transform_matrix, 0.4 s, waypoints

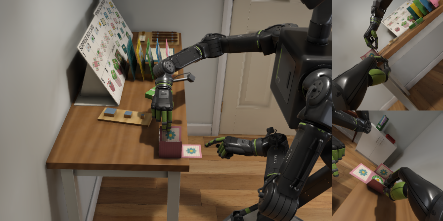R 478 -27 862, 1 27 -96, 0 96 27, 0, tips 15 41 124, 23 53 125, 6 53 124, -10 42 56, -22 42 51. L 277 3 755, 50 -15 -85, -82 24 -53, 0, tips 33 -78 95, 29 -110 122, 5 -40 64, -10 -38 58, -22 -37 55. Base. Camera 483 1108 1626, 0 -85 -52, -100 -1 2
right matrix: -1.000 0.004 0.014 0.478 0.008 0.962 0.274 -0.027 -0.013 0.274 -0.962 0.862; gripper: 0.000; thumb: 0.015 0.041 0.124; index: 0.023 0.053 0.125; middle: 0.006 0.053 0.124; ring: -0.010 0.042 0.056; little: -0.022 0.042 0.051
left matrix: -0.281 -0.817 0.504 0.277 -0.960 0.237 -0.151 0.003 0.004 -0.527 -0.850 0.755; gripper: 0.000; thumb: 0.033 -0.078 0.095; index: 0.029 -0.110 0.122; middle: 0.005 -0.040 0.064; ring: -0.010 -0.038 0.058; little: -0.022 -0.037 0.055
base: 0.000 0.000 0.000

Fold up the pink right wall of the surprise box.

right matrix: -1.000 0.006 0.014 0.478 0.010 0.963 0.269 -0.027 -0.012 0.269 -0.963 0.859; thumb: 0.017 0.056 0.118; index: 0.021 0.045 0.122; middle: 0.005 0.047 0.121; little: -0.021 0.041 0.051
left matrix: -0.314 -0.808 0.498 0.290 -0.949 0.266 -0.168 0.013 0.003 -0.526 -0.851 0.749; little: -0.021 -0.038 0.055
